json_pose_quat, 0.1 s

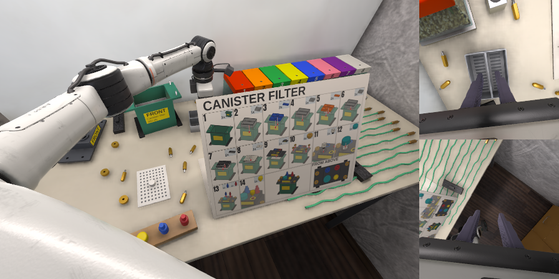R 504 -452 320, 1 0 -100, -45 -89 0, 46. L 631 261 36, 0 1 -100, -85 -52 -1, 30. Base. Head 23 49. Camera 142 30 511, 61 26 -75, 39 -92 0
{"right": {"position": [0.504, -0.452, 0.320], "rotation": [0.001, 0.973, -0.231, 0.005], "gripper": 0.046}, "left": {"position": [0.631, 0.261, 0.036], "rotation": [0.004, -0.871, 0.490, 0.001], "gripper": 0.030}, "base": [0.000, 0.000, 0.000], "head": [0.400, 0.849]}

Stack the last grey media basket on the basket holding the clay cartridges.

{"left": {"position": [0.631, 0.261, 0.027], "rotation": [0.004, -0.871, 0.490, 0.000]}}
